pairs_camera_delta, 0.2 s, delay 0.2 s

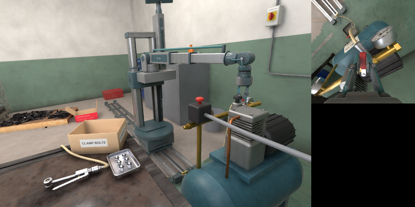R 495 -22 906, 7 96 28, 99 -3 -16, 14. Base. Camera 366, -7 -95 -29

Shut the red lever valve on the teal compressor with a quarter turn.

position x=-22 y=+2 z=-1 rotation rx=-1.4 ry=-22.4 rz=-6.1 grip=-14 | base forward=+0 left=+0 turn_left=+0.0
